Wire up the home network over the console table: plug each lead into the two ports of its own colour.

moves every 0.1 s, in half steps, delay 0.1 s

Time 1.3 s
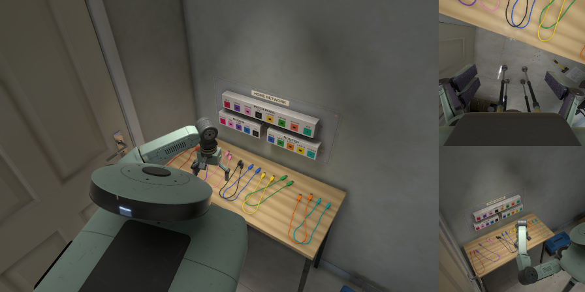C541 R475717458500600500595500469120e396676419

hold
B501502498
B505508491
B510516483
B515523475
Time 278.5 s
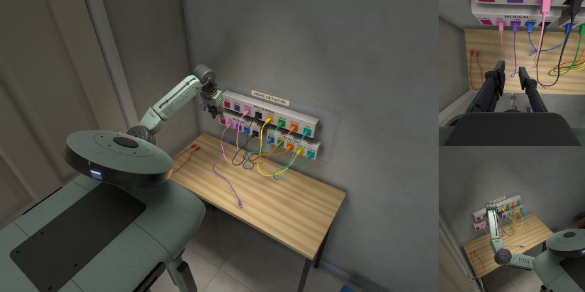C541 R478690528517596524583500444027e403672461

B480505499
hold
hold
hold
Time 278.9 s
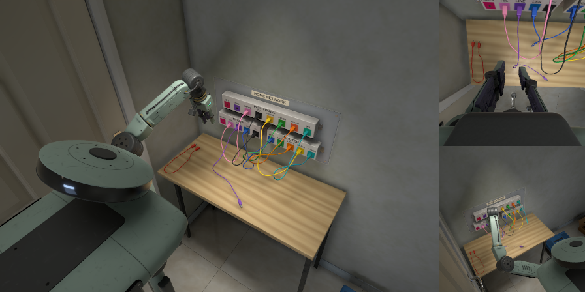C541 R472690523517596524582500443027e399672458

hold
hold
hold
hold
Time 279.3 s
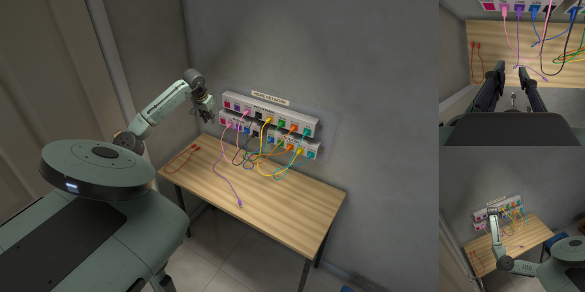C541 R473691523517596524582500443027e400672458

R506500489500508503500
R516502473500516506500
R530506449498530510500
R541508431498544513500e508498503
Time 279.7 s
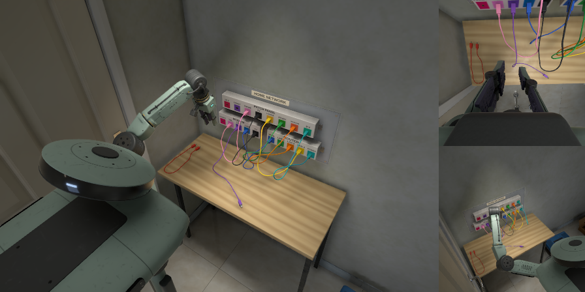C541 R476691518516596522575503434027e400673458

R552510411501558516500e511496503
R559512398502566517500e517498507
R562512393503568516500e522500510
R562514396506568513500e523502511
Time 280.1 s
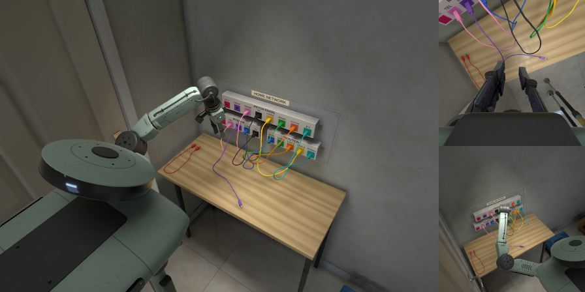C541 R489694497513598517537511408027e403672460

R559520401508568512500e526506514
R553530409508568512500e529512517
R539552433506568513500e522528521
R528574453505568512500e513546526
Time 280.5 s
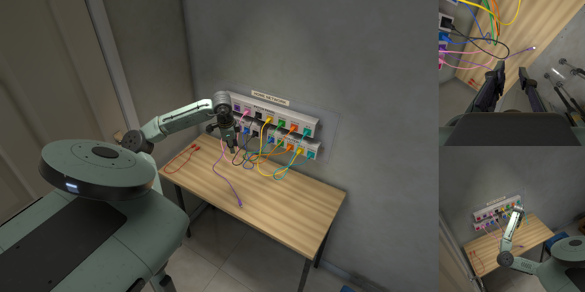C541 R500701478512598517486519403027e409675463

R517600474499568511500e504568531
R508612488495566510500e497580530
R505614493485566508500e497588527
R502610493478564506500e502588523
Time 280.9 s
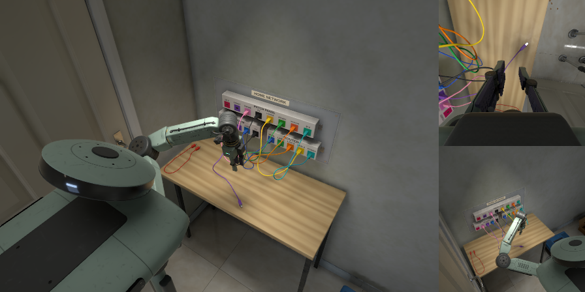C541 R502721474512599510444515419027e409686468

R500606494474562504500
R500606494473562500500
R502606496476558497500e509590510
R503600497480548496500e505574503
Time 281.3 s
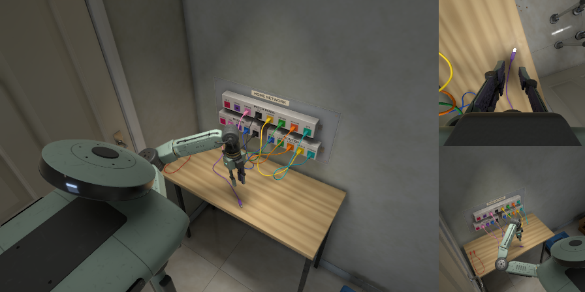C541 R502747473508598484410500456027e411711473

R504590499488536495500e508562500
R504576502495524497500e507550499
R501550501499512499500e504528499
R501530501e501516499
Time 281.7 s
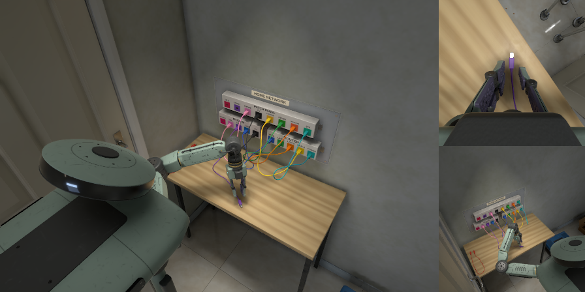C541 R503763473506597476403500474027e412722472

R500512503e499508499
Re500498500
R500500500500500500500
R500500500
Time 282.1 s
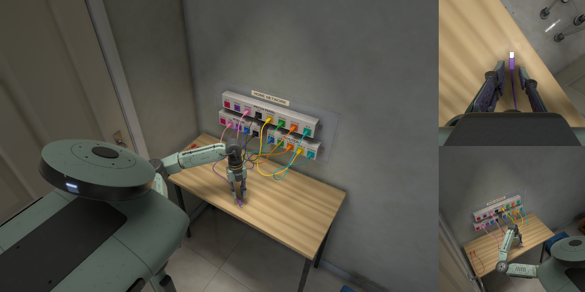C541 R503765473506597476403500474027e412723472

R500502500500500500497
R499512499
R500522497500498500500
R500530497
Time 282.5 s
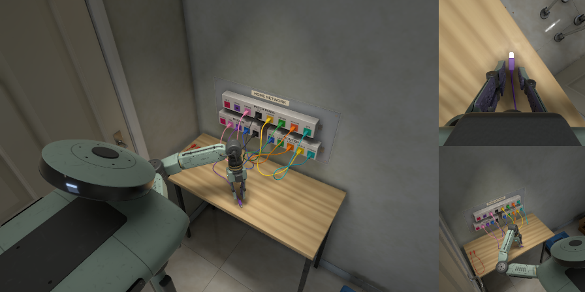C541 R503768473506597476403500474024e411724472

R501532499
R500526500
R500518500
hold
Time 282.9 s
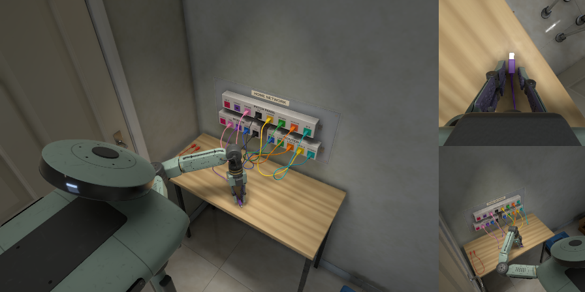C541 R503773472507597476404500474024e411727472

R500502500
R500500500500500500476
hold
hold
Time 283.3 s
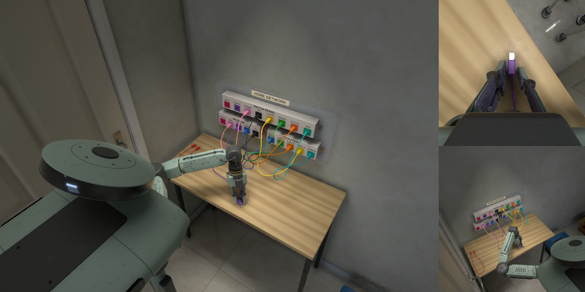C541 R503774472507597476404500474017e411728471

hold
hold
hold
hold
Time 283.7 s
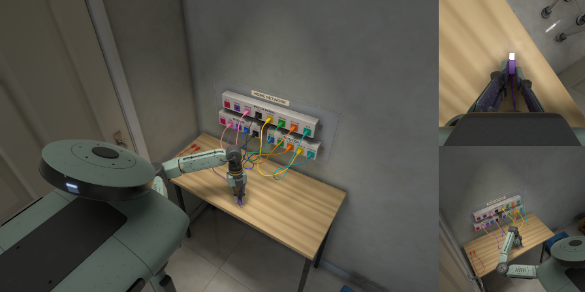C541 R503774472507597476404500474012e411728471

hold
hold
hold
R500492500
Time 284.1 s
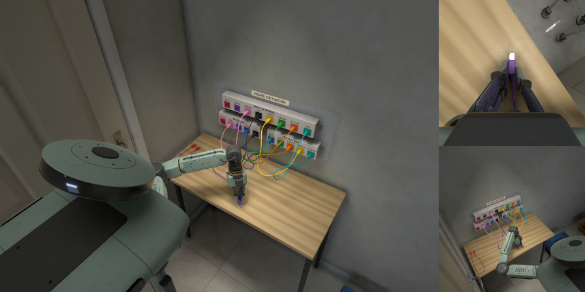C541 R503774472507597476404500474012e411728471

R496480501500498500500
R488462508497490497500e482480498
R475448517495480494500
R457436530491466490500
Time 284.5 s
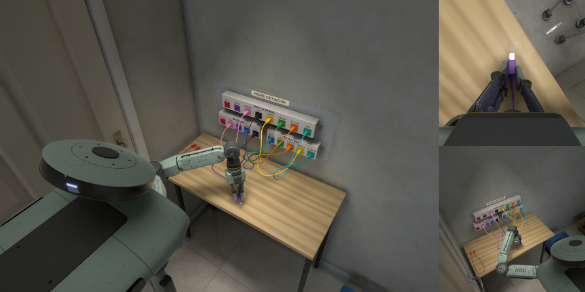C541 R500766474511596475406501466012e407724471

R443428541485454486500
R428418548481446485500e416494463
R421414550477444486500e423490462
R425406543475448487500e438482467
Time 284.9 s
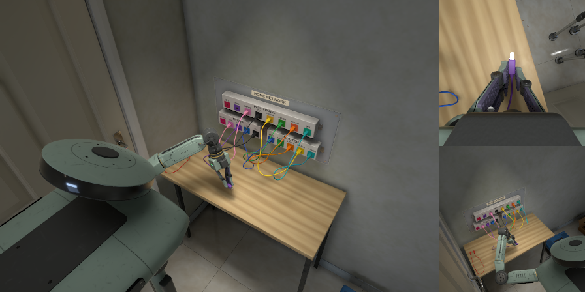C541 R486749484531590471426504433012e390723463

R433400533477456489500e451474472
R438388526478462490500e460464477
R444384518478470493500e471452483
R445378517478472493500e478448487
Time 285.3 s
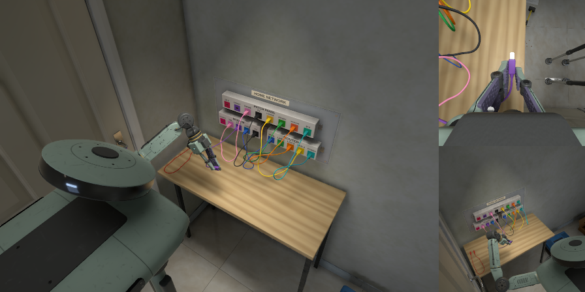C541 R472725490547582468449496414012e381716458

R447380516478472493500
R451394514481476493500e486450488
R457410512482480495500e491454490
R470436508486486496500e497468494
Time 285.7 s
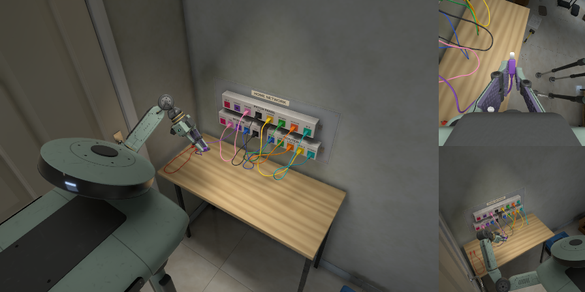C541 R461701493557575466465484408012e378705455

R484462506493492498500e500482497
R494482503
R500496500497500500500
hold
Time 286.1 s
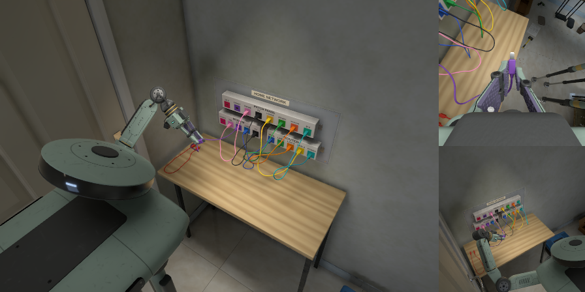C541 R459696494559573465468481407012e378702455

R501502501500500500500
R500500500 B501500500
B508499500
B522497500
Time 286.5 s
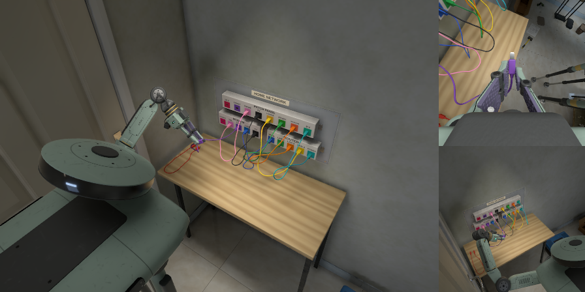C541 R459696494559573465468481407012e379703456

B537496500
B549495500
B554494500
B552494500
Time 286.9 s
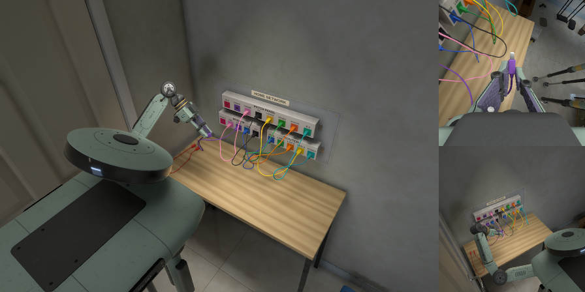C541 R470696507559573465468481407012e388703466

B546495500
B533496500
B517498500
hold
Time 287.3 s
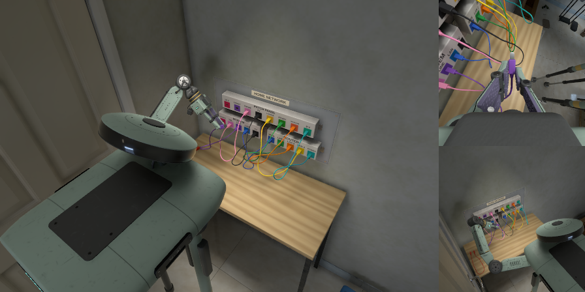C541 R483697521559573465468481407012e402703482

hold
hold
hold
hold
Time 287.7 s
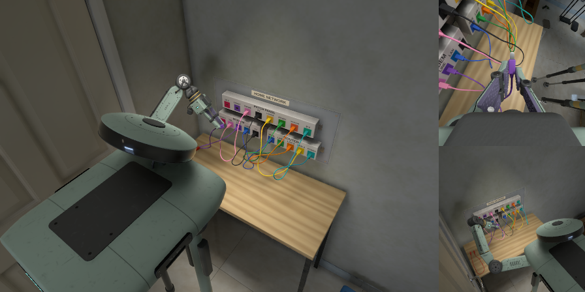C541 R482696520559573465468481407012e402703481

hold
hold
R500500503496494498500
R500500506489488497500
R499500511476480494500
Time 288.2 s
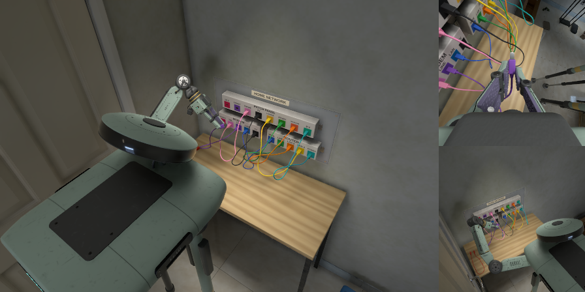C541 R482696520561571465472478407012e401703481

R501500516466470493500
R499500520457464491500e484520488
R497500521450462489500
R499500523445464490500
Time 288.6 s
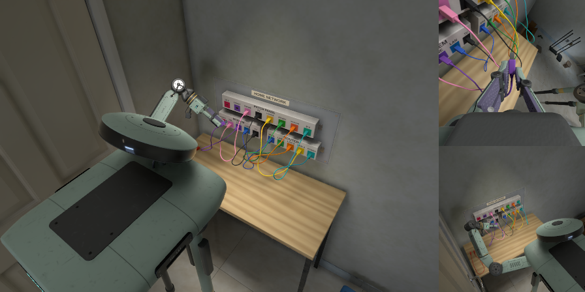C541 R482696524575555462492451413012e399708479

R500500524440466490500
R500500524438470491500
R499500523438474491500e507566502
R499498523437478489500e522584513
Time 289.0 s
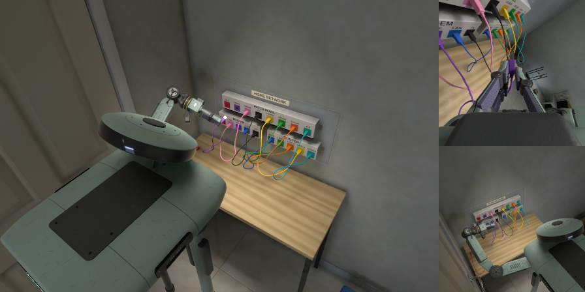C541 R482696529587532461505418444012e398717479

R499500525436482488500e530590513
R501502526438486491500e532574512
R506504527444490491500e535564512
R515508535458494492500e536540516
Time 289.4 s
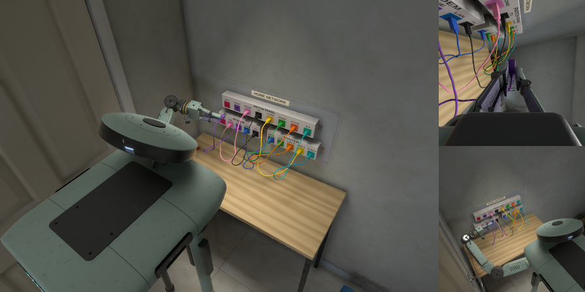C541 R482696535592507462502401487012e405734481

R523514541472498496500e541522522
R531518547485500498500e549508531
R537520553494498500500e551498532
R536520549e542488529
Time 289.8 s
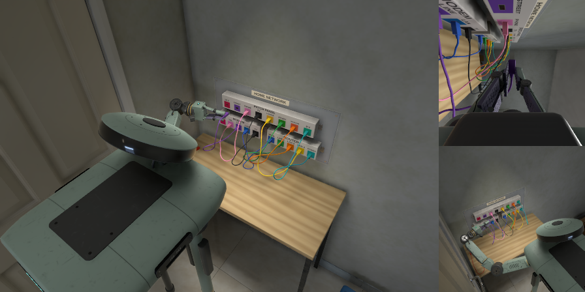C541 R489700545593500462500400501012e415736487

R530518540e534482526
R523512528
R515506519
R505502509
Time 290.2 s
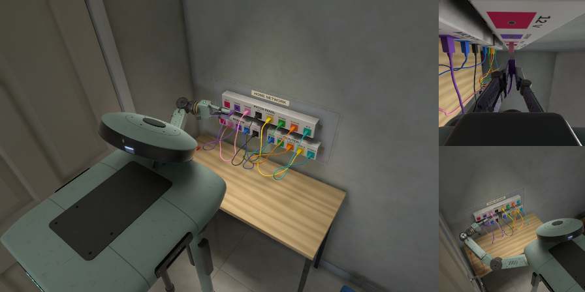C541 R494703552593500463500400501012e421734491

hold
hold
hold
R511500515499502501500
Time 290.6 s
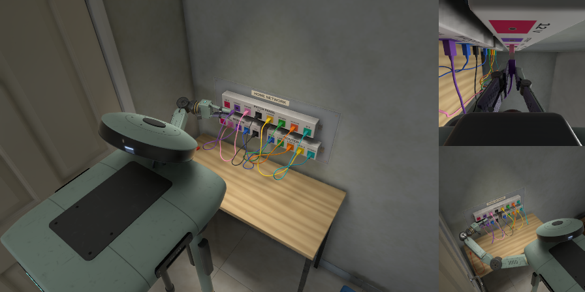C541 R494703552593500463500400500012e421733491

R523500528
R523500525499500501500
R513500518
hold
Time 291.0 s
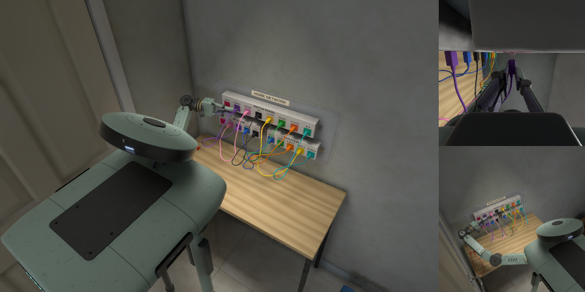C541 R497703556592501461501400501012e427729495

hold
R505500509
hold
hold
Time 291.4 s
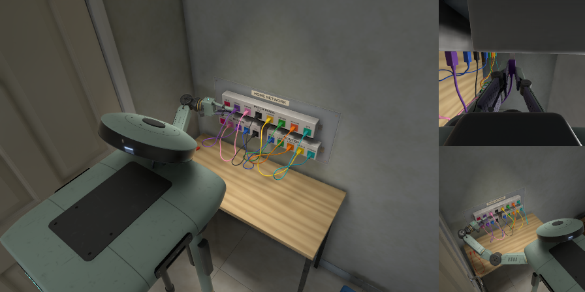C541 R497703557592501461502400501012e428728495

R501500501
R497500497
R493500493
R491500490
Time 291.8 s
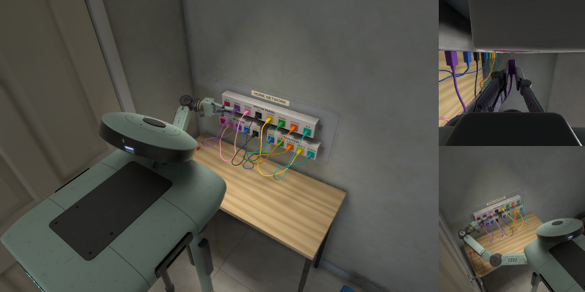C541 R497703556593501463501400501012e426731494

R493498493
hold
hold
hold
R504502504
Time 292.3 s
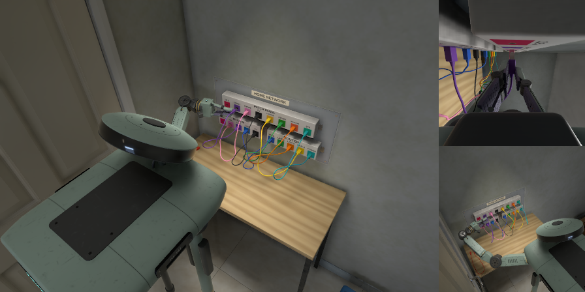C541 R496703555593500463501400501012e425731493

R507502510
R508500512
R509498510
R507500507
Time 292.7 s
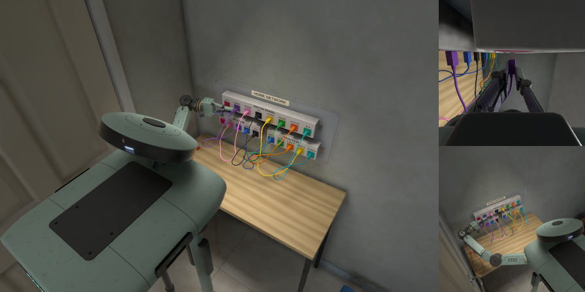C541 R497703557593500463501400502012e427730494

hold
hold
hold
R505502506
R508502512500498500500
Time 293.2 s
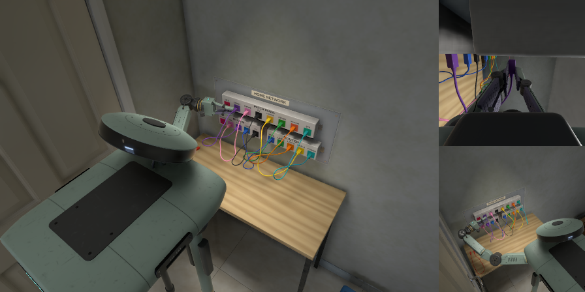C541 R498703558593500463501400501012e428729495

R509502513
R509504513499496501500
R509506513
R509506513499494501500
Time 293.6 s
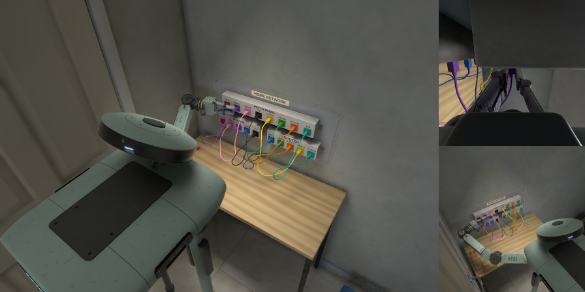C541 R499703559593500463501400501012e430728496

R511508515
hold
hold
R504504507500498500500e493494498
R500502500500500500515e490496498
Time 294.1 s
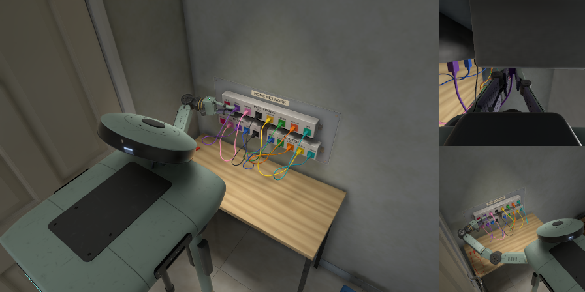C541 R499703559593500463501400502012e430727496

R500500500
R500500500
hold
hold
